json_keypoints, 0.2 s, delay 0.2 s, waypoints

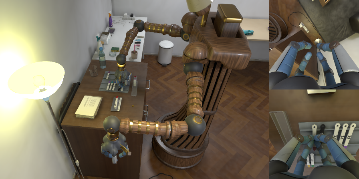R 609 12 880, -1 0 -100, 71 -71 -1, 6, tips 0 -12 179, 13 0 179, 0 13 179, -13 0 179. L 502 780 1018, 0 0 -100, -17 99 0, 33, tips 0 26 179, 26 0 179, 0 -26 178, -27 0 179. Base. Camera 311 1361 2062, 10 -74 -67, -99 -14 0
{"right": {"points": [610.4, 12.1, 1000.1, 600.3, 21.1, 880.2, 618.5, 3.0, 880.1], "thumb": [0.0, -12.3, 179.0], "index": [12.6, 0.4, 178.8], "middle": [-0.3, 13.0, 178.8], "ring": [-13.0, 0.2, 178.9]}, "left": {"points": [502.8, 780.3, 1137.9, 497.7, 806.1, 1017.8, 506.8, 754.1, 1017.9], "thumb": [0.0, 26.3, 179.0], "index": [26.3, -0.1, 178.6], "middle": [0.1, -26.1, 178.3], "ring": [-26.8, 0.4, 179.2]}, "base": [0.0, 0.0, 0.000]}

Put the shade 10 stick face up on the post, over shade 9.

{"right": {"points": [603.2, 11.3, 1002.2, 594.5, 20.1, 882.1, 612.4, 2.3, 882.2], "thumb": [0.0, -12.1, 179.0], "index": [11.9, 0.3, 178.5], "middle": [-0.2, 12.3, 178.3], "ring": [-12.3, 0.0, 178.4]}, "left": {"points": [502.6, 780.3, 1138.1, 497.6, 806.2, 1018.0, 506.7, 754.1, 1018.1], "thumb": [0.0, 25.2, 178.1], "index": [26.0, -1.0, 178.6], "middle": [0.0, -26.2, 178.3], "ring": [-26.7, 0.4, 179.2]}, "base": [-0.1, 0.0, 0.000]}
